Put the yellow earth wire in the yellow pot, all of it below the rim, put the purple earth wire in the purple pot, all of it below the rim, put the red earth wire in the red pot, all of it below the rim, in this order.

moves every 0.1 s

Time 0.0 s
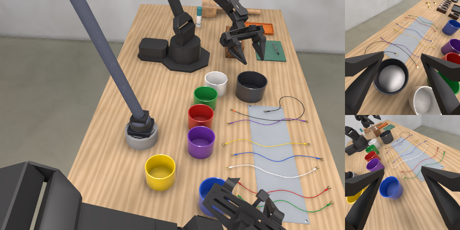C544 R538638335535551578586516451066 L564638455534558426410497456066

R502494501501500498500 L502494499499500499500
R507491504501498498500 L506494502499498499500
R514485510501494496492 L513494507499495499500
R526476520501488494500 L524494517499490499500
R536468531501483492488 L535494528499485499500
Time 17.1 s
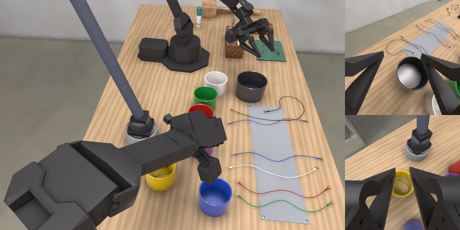C544 R489643372450575544561494579025 L577638467549558435421497438066

R507486498504503498500 L504491493499503498500
R515479494506506496500 L507488487500508498493
R531472488508511494500 L510484476501514496500
R545469482509516493500 L512481468502519495494
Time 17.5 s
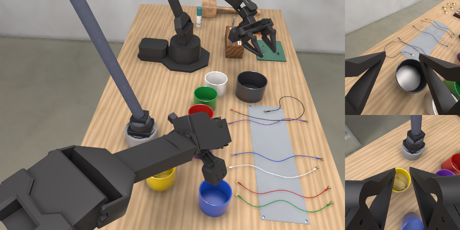C544 R492640371454575548564490576025 L577637464545558432418498443059

R554470475508520492500 L512482462503523495500
R557473469507522493500 L511484460503525495495
R557478465506523494500 L510487460503525495500
R555483462504524495500 L510489461503525495496
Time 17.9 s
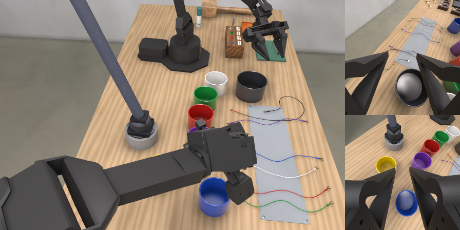C544 R512633360474574562580481556025 L581634452527560425405503469046

R553485459503524496500 L509492461503525495500
R550487457503524497500 L509494462503526496495
R547489454502524497500 L507498463502526496500
R544492452502524498500 L505501464502526497495
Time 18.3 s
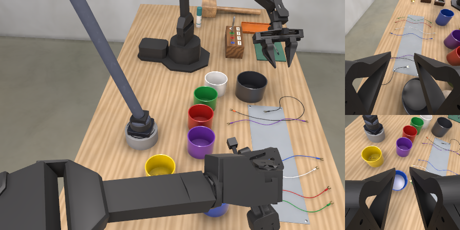C544 R528631346493573568592478534025 L583635441507563422400506496037

R536493458501520498500 L504504465502526497500
R526494467501516499500 L503506466502526497495
R515494481501510499500 L502510468502526498500
R507494491 L502513470502525498496
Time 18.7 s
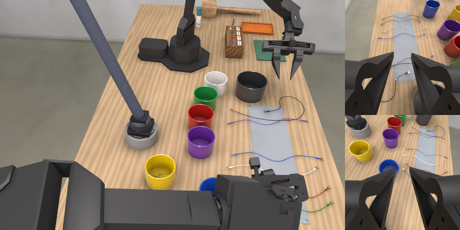C544 R536631337503573568596478519025 L583639433489565425402507520031

L501516472502525499500
L500518473501526499500
L498522475501526500500
L497525477501526501500
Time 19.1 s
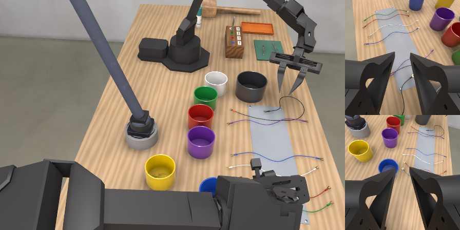C544 R536631336504573568596478518025 L583648424466567434413504549027

L495529480501525501500
L495529483501524502500
L495526486501521502500
L496519489500516501500
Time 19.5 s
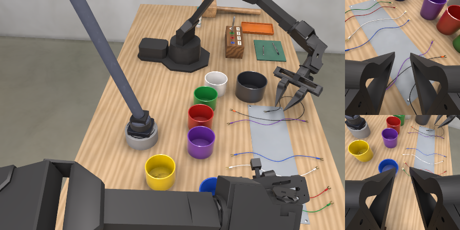C544 R536631336504573568596478518025 L581660420448567447428499569027

L498509492499511500500
hold
hold
L502493496
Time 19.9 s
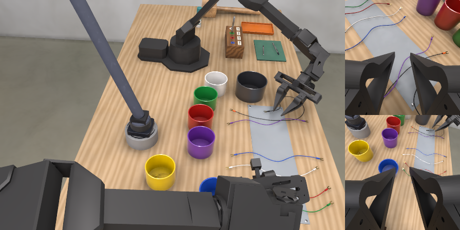C544 R536631336504573568596478518025 L580663419444567451432498573027

L502493496498501498497
L500495497499501496500
L497499497501501495497
L494505498502501493500
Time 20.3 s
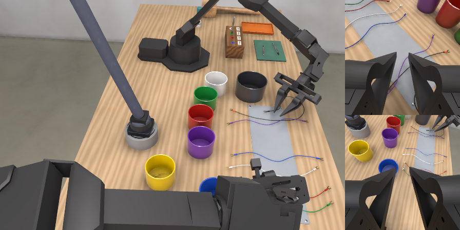C544 R536631336504573568596478518025 L580664420446569452432498573021

L490509499503501492500
L492509499
L496505497
L500498496
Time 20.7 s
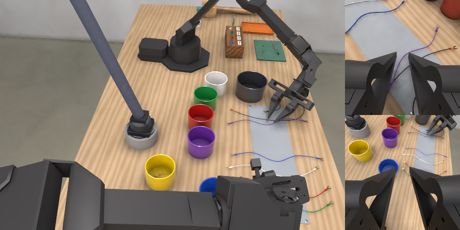C544 R536631336504573568596478518025 L577671420448573455433497574021

hold
L501492497498501498500
L500492497
hold
L500496497497501498500
L501501497497501497500
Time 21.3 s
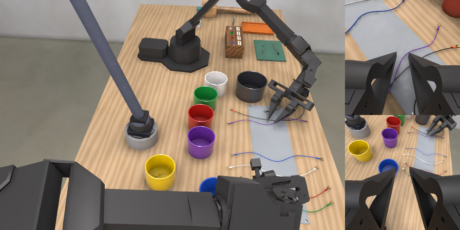C544 R536631336504573568596478518025 L578671420449573455433499574021

L500505497
L500509497497500498500
L500510497
L501509497
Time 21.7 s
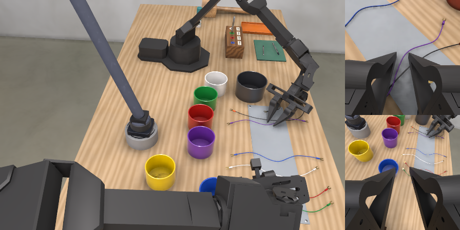C544 R536631336504573568596478518025 L578675420450573453433502574021

L502505497
L501505498499500499485
L501505498
hold
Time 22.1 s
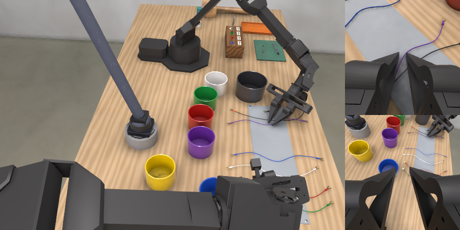C544 R536631336504573568596478518025 L578675420449572453433502574007

hold
hold
hold
hold
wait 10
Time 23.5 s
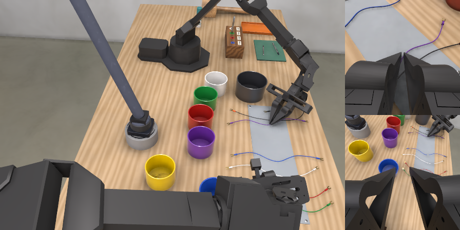C544 R536631336504573568596478518025 L578675420449572453433502574004

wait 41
L502499497
L502489497
L501473497
L498452497499500499495
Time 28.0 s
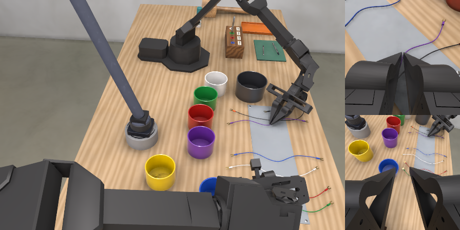C544 R536631336504573568596478518025 L578675420449572453433501574003

L497431495496501500500
L497415491493501501500
L498413491492501502500
L499431492493500501500
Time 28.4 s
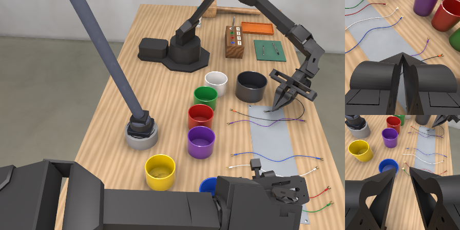C544 R536631336504573568596478518025 L576658419446569453433498574000

hold
hold
hold
hold
R502494501501500498500 L502490498498500498500
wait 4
L501480497497500498500
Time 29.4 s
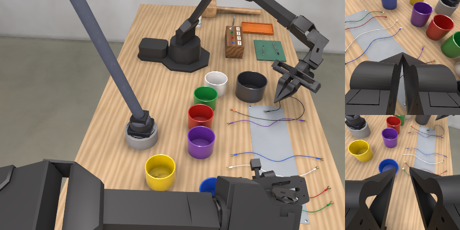C544 R536631336504573568596478518025 L575651419444567452433498574000

L501468497495500498500
L501452496494499499500
L501436494492499499500
L500427494491499499500
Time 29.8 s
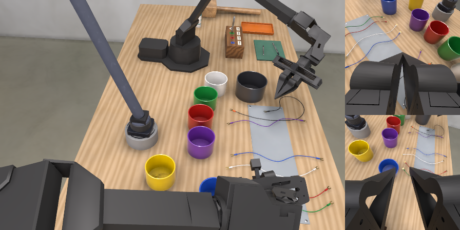C544 R536631336504573568596478518025 L575647419443566451433498574000

L498426495491499500500
L498432497492499501500
L499440499492499501500
L500454500
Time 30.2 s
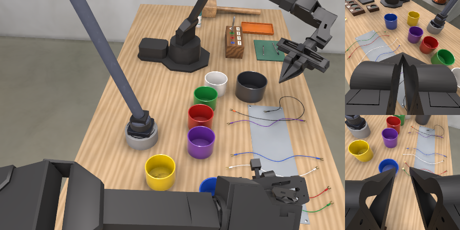C544 R536631336504573568596478518025 L573629417440560447433499574000

hold
hold
hold
L503489499497500496510
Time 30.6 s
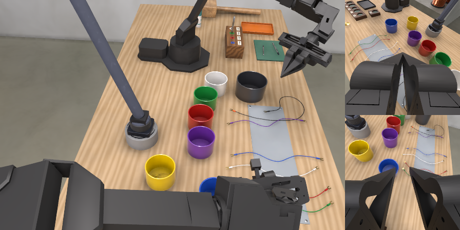C544 R536631336504573568596478518025 L574626417440559446433499574000

L505500498498500495509
L507518498499500493500
L509536498501501493505
L508552499503502493500
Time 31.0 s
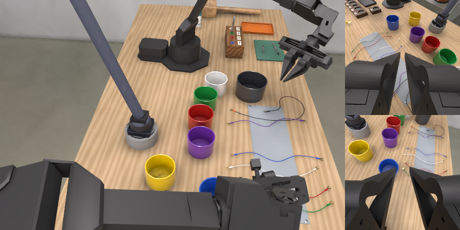C544 R536631336504573568596478518025 L575629417442561446433503574008

L506559500504503493511
L502561502505504493500
L500561502506505493500
L499556502506504493500
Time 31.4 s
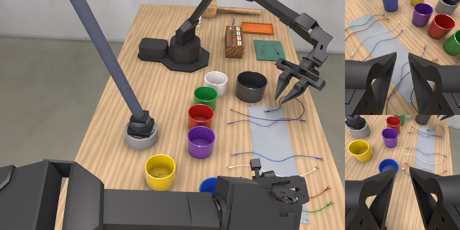C544 R536631336504573568596478518025 L577651418445568452436503576021

L499549501505503493500
L499538500503502494500
L498528499
L498516498
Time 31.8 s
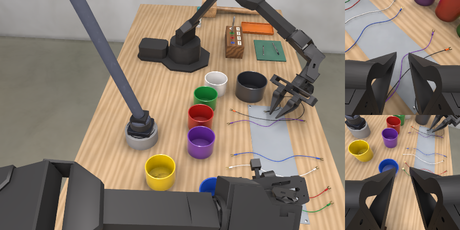C544 R536631336504573568596478518025 L577665419448574457437502578021

hold
hold
hold
L498502497
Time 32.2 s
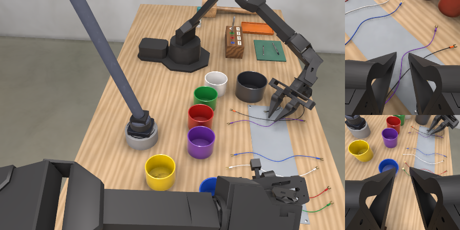C544 R536631336504573568596478518025 L577669419449574457437502578021

L497508496499501500500
L496513496
L496515496
L497514496
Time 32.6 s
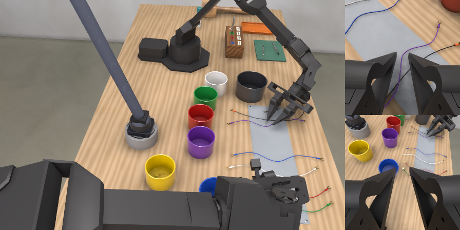C544 R536631336504573568596478518025 L577673419448574458438501578021

L498513496
hold
L498507496500500499485
L498507496500500499500
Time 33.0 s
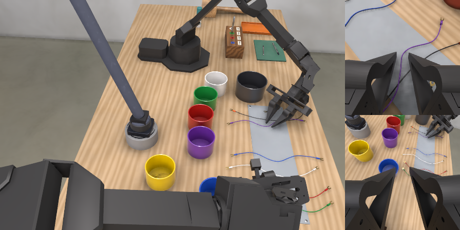C544 R536631336504573568596478518025 L576675419448574457438502578021

hold
hold
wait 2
L498507496500501499495
hold
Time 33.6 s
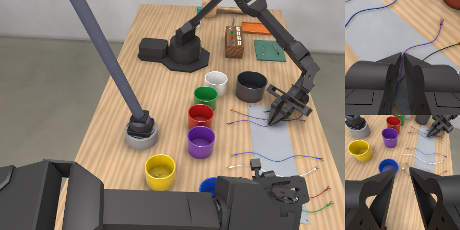C544 R536631336504573568596478518025 L576675418448573457438502578003

L498502496
L499492496
L498477497
L498456497499501499500
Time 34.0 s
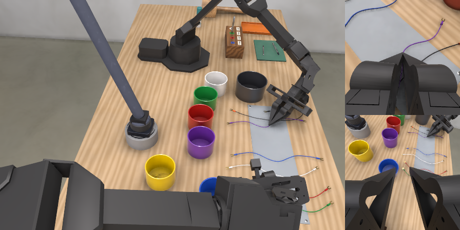C544 R536631336504573568596478518025 L576675419447573457437500578000

L497435495497501501500
L497418492493500501500
L496411491491500502500
L496408491490500503500
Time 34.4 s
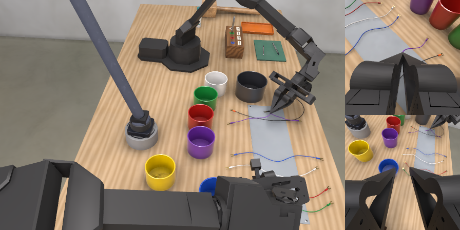C544 R536631336504573568596478518025 L574659418444570457438498578000

L496408491489500504500
L497409492489500504500
L498417494490499504500
L498429497491499502500
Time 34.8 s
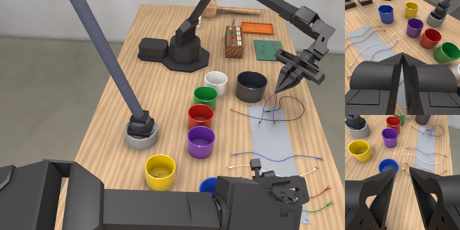C544 R536631336504573568596478518025 L572637416438562452438499578000

L499445499
L499461500494500499500
L500471500
L501477500
